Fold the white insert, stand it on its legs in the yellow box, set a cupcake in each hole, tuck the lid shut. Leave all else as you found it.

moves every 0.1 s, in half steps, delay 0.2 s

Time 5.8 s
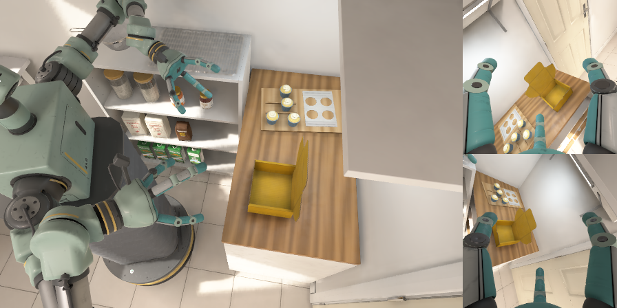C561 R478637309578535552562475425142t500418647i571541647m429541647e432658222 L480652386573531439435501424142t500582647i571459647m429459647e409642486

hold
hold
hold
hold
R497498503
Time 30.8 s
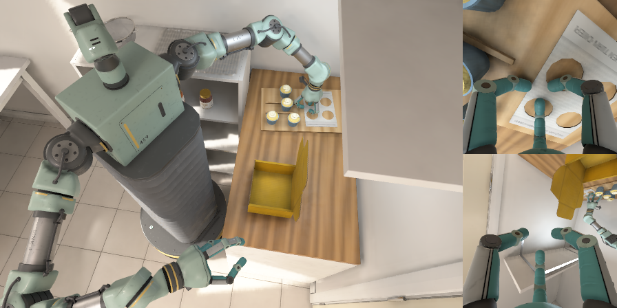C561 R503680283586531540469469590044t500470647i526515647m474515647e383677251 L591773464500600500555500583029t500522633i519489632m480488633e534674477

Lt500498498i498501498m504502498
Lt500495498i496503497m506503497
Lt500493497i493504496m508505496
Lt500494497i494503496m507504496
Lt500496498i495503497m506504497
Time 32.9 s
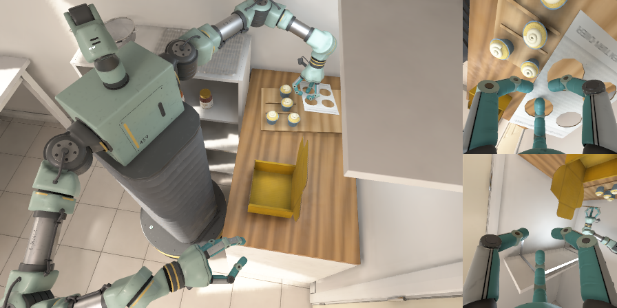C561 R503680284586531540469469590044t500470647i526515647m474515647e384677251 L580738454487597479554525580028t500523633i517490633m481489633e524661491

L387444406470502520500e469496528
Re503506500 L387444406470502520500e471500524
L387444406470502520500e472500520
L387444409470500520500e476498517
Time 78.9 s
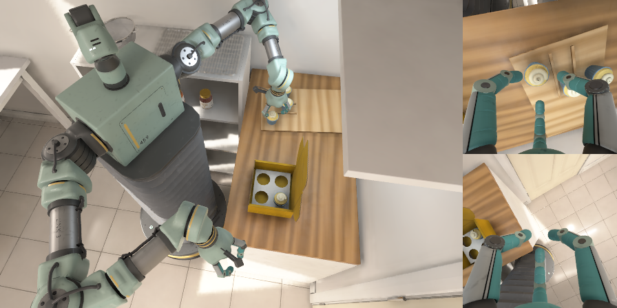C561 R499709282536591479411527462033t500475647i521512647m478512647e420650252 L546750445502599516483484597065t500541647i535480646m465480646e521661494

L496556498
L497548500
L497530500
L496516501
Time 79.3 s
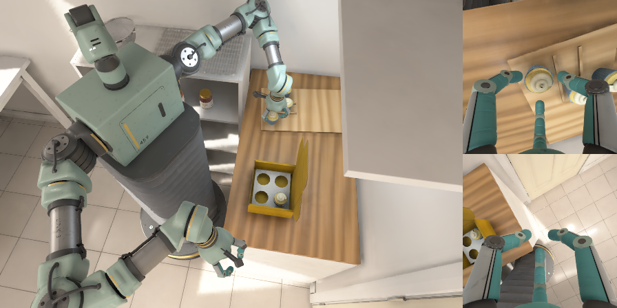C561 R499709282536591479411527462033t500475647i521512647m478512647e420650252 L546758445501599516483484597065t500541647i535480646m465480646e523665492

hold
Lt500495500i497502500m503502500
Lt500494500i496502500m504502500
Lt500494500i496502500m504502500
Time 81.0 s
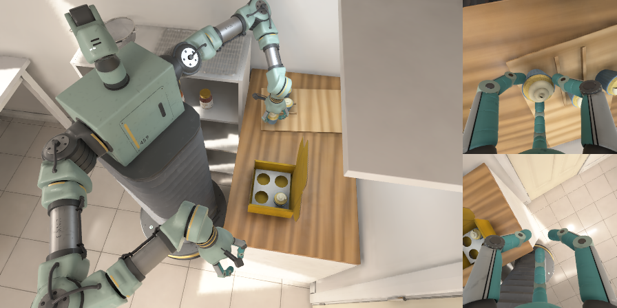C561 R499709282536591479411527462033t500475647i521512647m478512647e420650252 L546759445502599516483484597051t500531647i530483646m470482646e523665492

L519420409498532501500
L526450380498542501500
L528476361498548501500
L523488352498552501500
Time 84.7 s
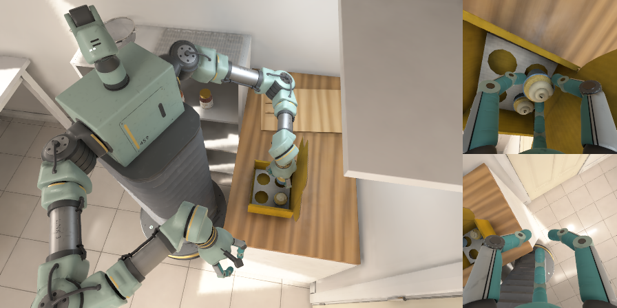C561 R499709282536591479411527462033t500475647i521512647m478512647e420650252 L549756366514599508569484571049t500531647i529483646m471483646e543698432

L502524499
L504514499
L507506499
L506504501i496502499m503502499
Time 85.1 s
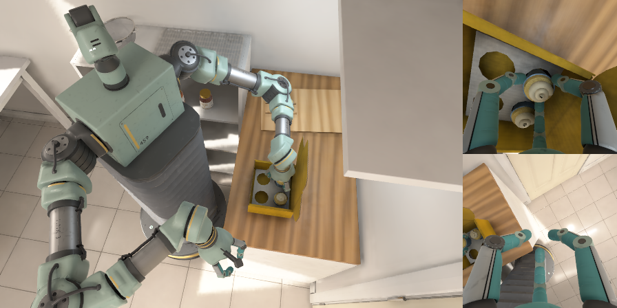C561 R499709282536591479411527462033t500475647i521512647m478512647e420650252 L549763366514599508569484570049t500531647i529483646m471483646e541703432

Lt500499500i499501500m501501500
Lt500501500i501500500m499500500
Lt500502500i502499500m498499500
Lt500503500i503498500m497498500
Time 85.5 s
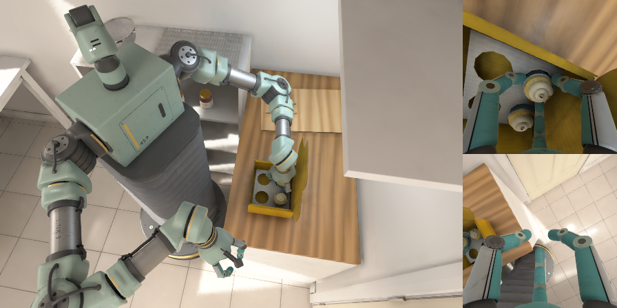C561 R499709282536591479411527462033t500475647i521512647m478512647e420650252 L551764366514599508569484570050t500531647i529483646m471482646e540703432

Lt500503500i503498500
Lm499499500
Li502498500m501501500
Lm501501500
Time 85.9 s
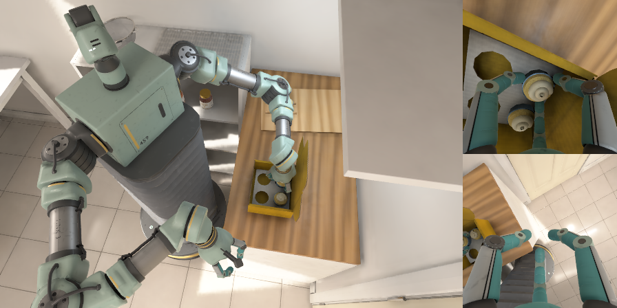C561 R499709282536591479411527462033t500475647i521512647m478512647e420650252 L551764366514599508569484571055t500534647i531482646m468481646e540703432

Li502498501
hold
Li502499501
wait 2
L498486501i503499501
L498472501
L498448501i502499500
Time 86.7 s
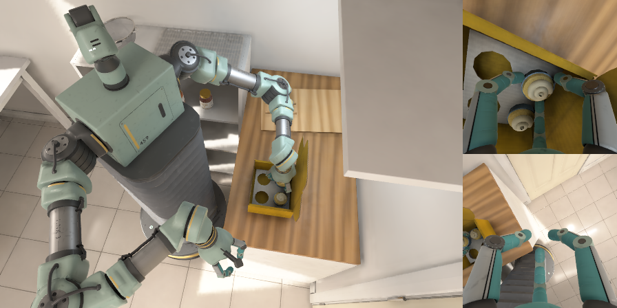C561 R499709282536591479411527462033t500475647i521512647m478512647e420650252 L551764366514599508569484571056t500535647i532481646m469481646e540703432

L497428503t500505500m497498500
L492404509499502498500t500506500i501499499m496498500
L482388522495502497500i501499500
L469394554486504493500e515444568
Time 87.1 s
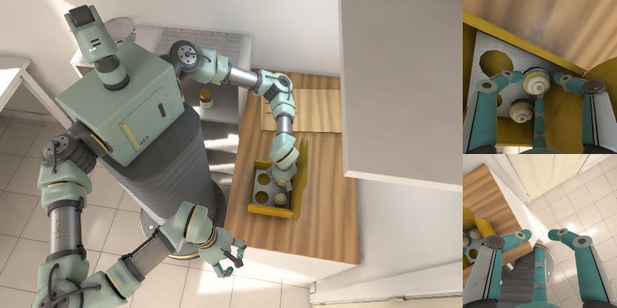C561 R499709282536591479411527462033t500475647i521512647m478512647e420650252 L551759366514599508569484571059t500536647i535480647m468481646e542700432

L458416591481506490500
L468446622482506491500
L487468642486506496500
L511486649
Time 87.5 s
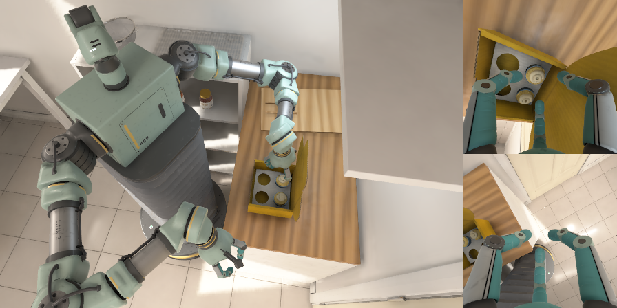C561 R499709281536591479412527462033t500475647i521512647m478512647e420650252 L547743372517598502570486570066t500541647i536480647m465479646e545690440

L525494650495504504500
L534500648498504504500
L537500649
L537500649500504503500
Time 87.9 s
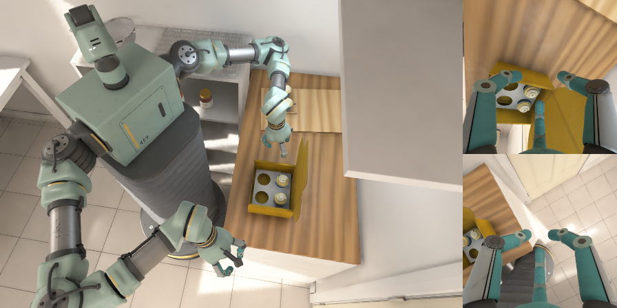C561 R499709282537591479412527462033t500475647i521512647m478512647e420650252 L547740394519598496572489569066t500541647i536480647m465479646e538684467

L538498650501504504500
L538498650499504506500
L538500650
L537500649498504504500
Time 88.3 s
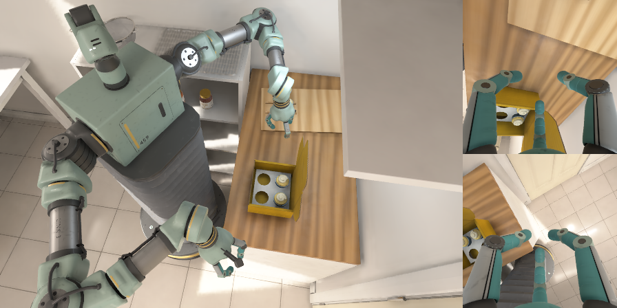C561 R499709282536591479411527462033t500475647i521512647m478512647e420650252 L553741417516599495573491568066t500541647i536480647m465479646e527670487

L537500649498504504500
L537500649498504504500
L537506646498504504500
L533522628494504508500
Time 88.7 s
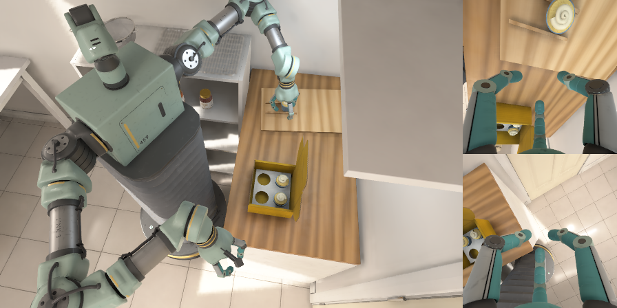C561 R499709282536591479411527462033t500475647i521512647m478512647e420650252 L559741440513599494574494567066t500541647i536480647m465479646e517652497

L527540605490506513500
L517546569489506515500
L509542536490506513500
L501528514494504508500
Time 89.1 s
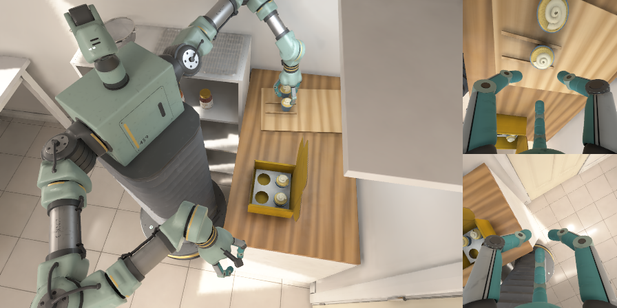C561 R499709282536591479411527462033t500475647i521512647m478512647e420650252 L564743459509599492576498566066t500541647i536480647m465479646e512645500

hold
hold
hold
hold
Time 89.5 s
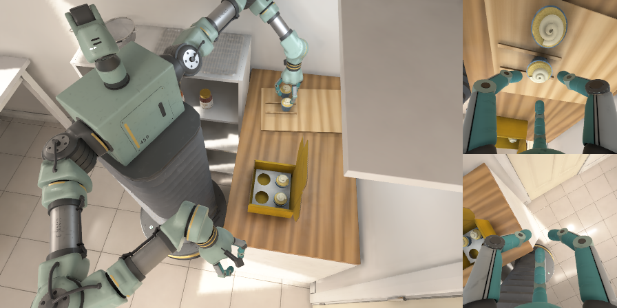C561 R499709282536591479411527462033t500475647i521512647m478512647e420650252 L566750465502599486577507563066t500541647i536480647m465479646e513649499

hold
L497510500
L497524500
L494542499
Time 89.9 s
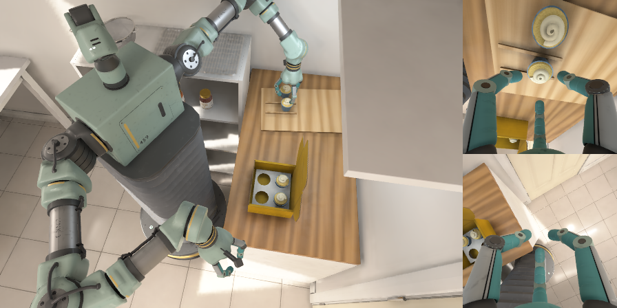C561 R499709282536591479411527462033t500475647i521512647m478512647e420650252 L565750465502599486577507563066t500541647i536480647m465479646e514649499

L494554499
L496554501
L497548500
L497530500
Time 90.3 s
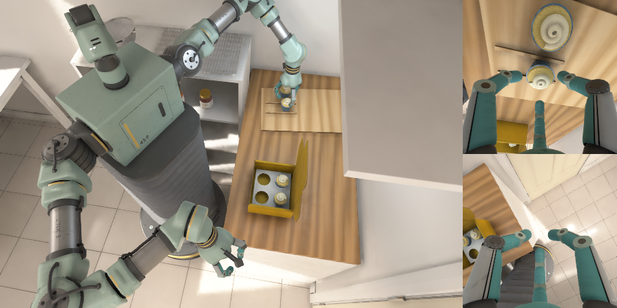C561 R499709282536591479411527462033t500475647i521512647m478512647e420650252 L565756465502599486577507563066t500541647i536480647m465479646e515652498

L497516500
hold
Lt500495500i496502500m503502500
Li495502500m504503500
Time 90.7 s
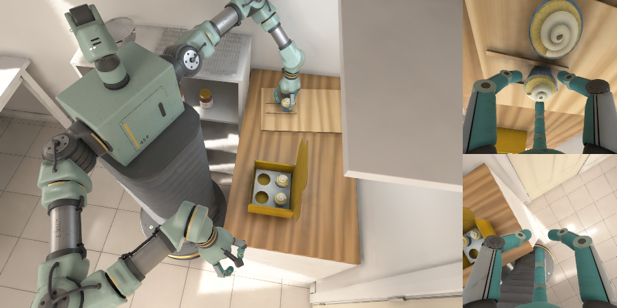C561 R499709282536591479411527462033t500475647i521512647m478512647e420650252 L565762465502599486577507563066t500541647i536480647m465479646e517656497

Lt500494500i495502500
Lt500494500i495503500m504502500
Lt500494500i496503500m504502500
Lt500499500i496503500m499500500
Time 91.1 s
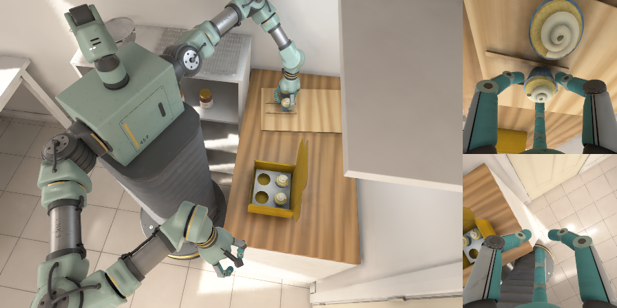C561 R499709282536591479411527462033t500475647i521512647m478512647e420650252 L565763465502599486577507563057t500536647i532481647m468482646e517656497

Lt500498499i498501499m501501500
Lt500495498i494503498m506504498
Lt500494498
hold
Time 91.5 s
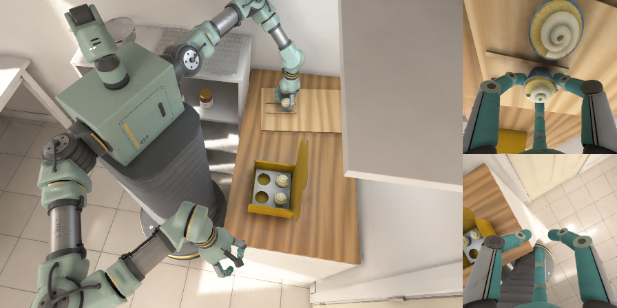C561 R499709282536591479411527462033t500475647i521512647m478512647e420650252 L565763465502599486577507563053t500534647i529483647m469482647e517656497

hold
L497484500
L497468500i495503499
L497440500
L497414497
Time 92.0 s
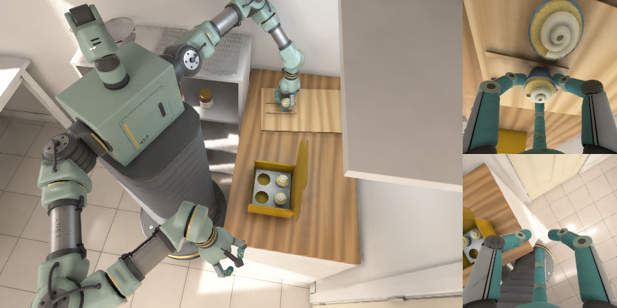C561 R499709282536591479411527462033t500475647i521512647m478512647e420650252 L565763465502599486577507563050t500532646i528483646m470482646e517656497

L493396482500504500500
L485392460500510500500e476462512
L479414424500522500500e491488505
L471444392500530500500
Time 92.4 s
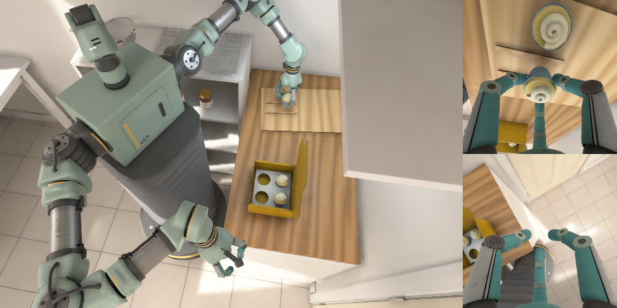C561 R499709282536591479411527462033t500475647i521512647m478512647e420650252 L565752465502599486577507563050t500532646i528483647m470482646e514650499

L466472370503538500500
L464486359503540500500
L463492354502540499500
L462494356502540499500
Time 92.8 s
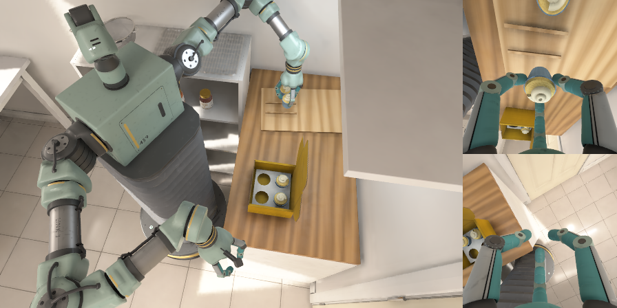C561 R499709282536591479411527462033t500475647i521512647m478512647e420650252 L562741451500599487585507552050t500532646i528484647m470482646e514649499

L459494355500542500500
L456494355500542500500
L454494356500542500500
L452494356499542498500
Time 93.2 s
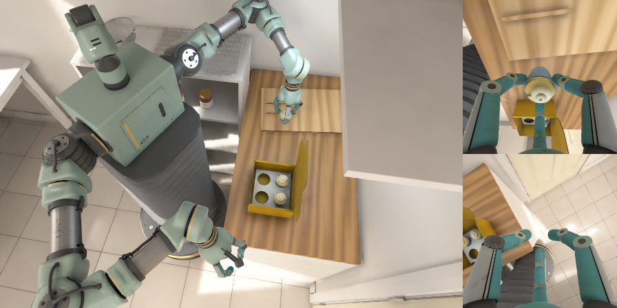C561 R499709282536591479411527462033t500475647i521512647m478512647e420650252 L556741428497599488594506532049t500532646i527484647m470482646e522661493

L450494357499542498500
L447496357497540500500
L446496358498540501500
L446496358498540501500
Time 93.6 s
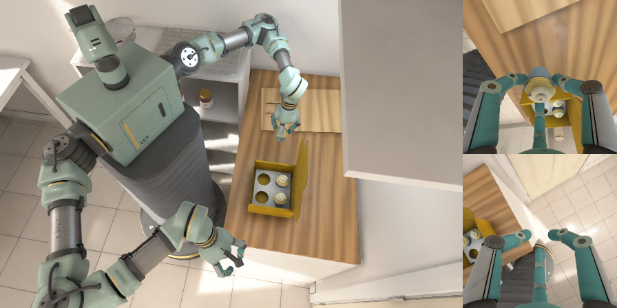C561 R499709282536591479411527462033t500475647i521512647m478512647e420650252 L549741406495599489599506510049t500531646i527484647m470483646e532677480

L444496359500542500500
L444496359499542498500
L443496358499542498500
L444496359498540501500
